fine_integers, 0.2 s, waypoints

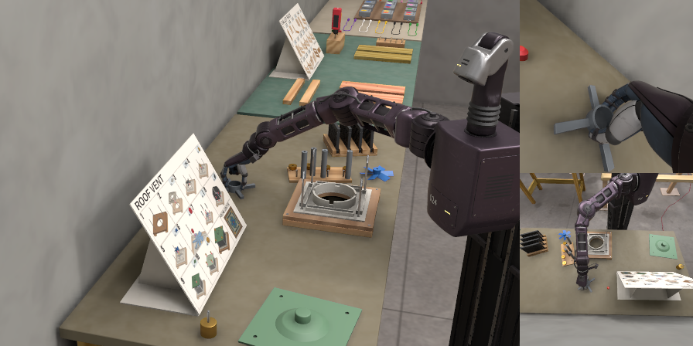R 431 -647 19, 0 0 -100, 78 -62 0, 37, tips 15 13 105, 18 63 106, 3 62 106, -8 33 56, -18 33 50. Base. Camera 920 1179 951, -27 -86 -43, -96 29 2
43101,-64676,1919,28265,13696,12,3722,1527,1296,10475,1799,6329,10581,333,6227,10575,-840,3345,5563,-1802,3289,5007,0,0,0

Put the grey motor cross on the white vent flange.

41947,-63661,8056,28206,13848,52,2306,1525,3590,9983,1768,5543,10454,410,5032,10182,-854,3417,5547,-1741,3244,5028,22,7,6
